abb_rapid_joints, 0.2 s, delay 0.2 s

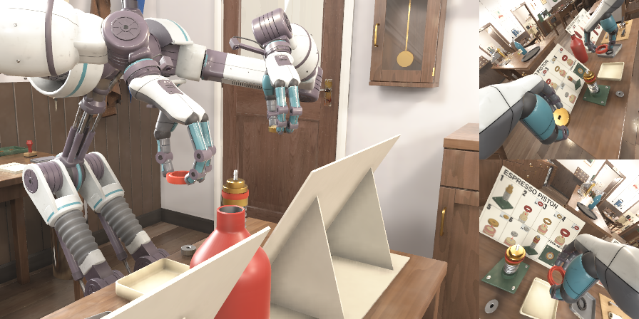R joints 145 79 -114 126 -117 65 -122, 648 -374 219, 0 -1 -100, 100 -8 0, 45, tips 21 25 153, 34 91 155, 9 91 155. L joints 107 35 -65 119 64 -81 39, 658 -33 267, 0 0 -100, -77 64 0, 42, tips 21 -24 153, 30 -86 155, 7 -86 154. Torso joints 384. Base. Camera 1177 -997 408, -53 82 -20, 84 55 1
T_ROB_R: MoveAbsJ [145.1,79.2,-114.1,126.1,-117.5,65.3,-122.2], vmax, fine, tool0;
T_ROB_R: g_MoveTo 45.4;
T_ROB_R: Set_thumb [21.5,25.4,153.1];
T_ROB_R: Set_index [33.7,91.1,154.5];
T_ROB_R: Set_middle [9.2,91.4,154.7];
T_ROB_L: MoveAbsJ [106.9,35.4,-65.3,119.2,64.0,-81.3,38.9], vmax, fine, tool0;
T_ROB_L: g_MoveTo 42.0;
T_ROB_L: Set_thumb [21.5,-24.0,153.2];
T_ROB_L: Set_index [29.7,-86.5,154.9];
T_ROB_L: Set_middle [6.5,-86.2,154.3];
Set_torso [384.0];
Set_base [0.0,0.0,0.0];

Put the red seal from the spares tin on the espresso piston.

T_ROB_R: MoveAbsJ [144.1,69.1,-112.3,125.9,-116.2,65.1,-117.4], vmax, fine, tool0;
T_ROB_R: g_MoveTo 30.5;
T_ROB_R: Set_thumb [22.3,38.6,150.6];
T_ROB_R: Set_index [32.8,85.0,153.6];
T_ROB_R: Set_middle [9.1,84.7,153.2];
T_ROB_L: MoveAbsJ [107.0,35.3,-65.3,119.3,64.0,-81.4,39.1], vmax, fine, tool0;
T_ROB_L: g_MoveTo 26.9;
T_ROB_L: Set_thumb [23.0,-38.8,150.5];
T_ROB_L: Set_index [28.6,-76.1,152.3];
T_ROB_L: Set_middle [7.0,-81.8,152.9];
Set_base [0.2,0.1,0.0];
